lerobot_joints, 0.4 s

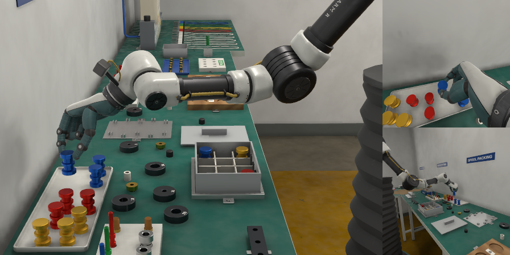R joints 19 27 74 3 -51 73, 577 -488 118, 46 21 -86, 45 -89 3, 12, tips 16 29 124, 16 68 125, 7 44 65, -9 40 58, -21 40 52. Torso joints 434. Base. Camera 877 531 551, -47 -81 -35, -86 50 0
{"j1.pos": 19.3, "j2.pos": 26.8, "j3.pos": 73.9, "j4.pos": 3.5, "j5.pos": -51.1, "j6.pos": 72.7, "grip.pos": 12, "thumb_x.pos": 15.5, "thumb_y.pos": 28.8, "thumb_z.pos": 124.4, "index_x.pos": 15.6, "index_y.pos": 67.6, "index_z.pos": 125.4, "middle_x.pos": 6.7, "middle_y.pos": 43.6, "middle_z.pos": 64.5, "ring_x.pos": -9.4, "ring_y.pos": 40.0, "ring_z.pos": 57.8, "little_x.pos": -20.9, "little_y.pos": 39.9, "little_z.pos": 52.3, "t1.pos": 434.1, "forward.pos": 0.0, "left.pos": 0.0, "turn_left.pos": 0.0}

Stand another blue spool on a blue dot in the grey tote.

{"j1.pos": -3.9, "j2.pos": 31.4, "j3.pos": 101.5, "j4.pos": -2.1, "j5.pos": -59.0, "j6.pos": 91.9, "grip.pos": 0, "thumb_x.pos": 16.8, "thumb_y.pos": 39.5, "thumb_z.pos": 121.9, "index_x.pos": 16.6, "index_y.pos": 57.0, "index_z.pos": 122.6, "middle_x.pos": 6.7, "middle_y.pos": 44.6, "middle_z.pos": 63.2, "ring_x.pos": -10.3, "ring_y.pos": 41.2, "ring_z.pos": 56.7, "little_x.pos": -20.7, "little_y.pos": 40.5, "little_z.pos": 51.7, "t1.pos": 434.1, "forward.pos": -0.2, "left.pos": -0.1, "turn_left.pos": 0.0}
